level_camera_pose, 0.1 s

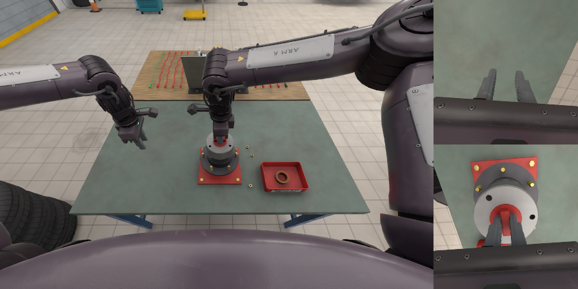R 12 470 350, 1 100 0, -2 0 100, 13. L -286 492 349, 0 100 0, 9 0 -100, 30. Base. Head 0 55. Camera 684, 0 82 57, 100 0 0
R503617337501600500498500600013 L428623337500600500509500400030 B500500500 E500500

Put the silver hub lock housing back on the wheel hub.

R503621337501600500498500600000 E501500
